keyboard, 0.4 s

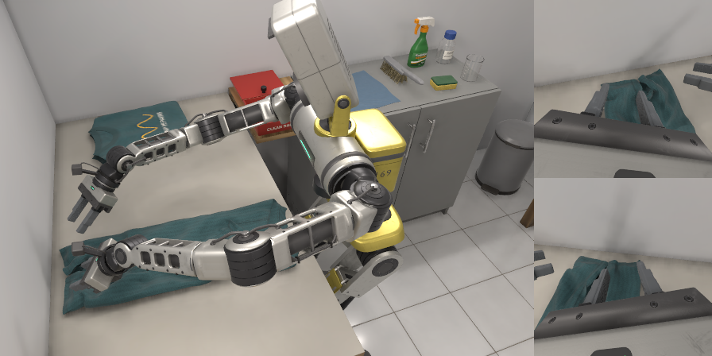R -518 859 754, -58 61 -55, -67 3 74, 48. L -451 856 584, -76 63 14, 15 -3 99, 49. Base. Camera 1748, -1 68 73, 100 1 0

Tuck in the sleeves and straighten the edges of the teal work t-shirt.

R> a16 f43 s28 q3 j2 L> a35 f44 w12 k2 e5 j1
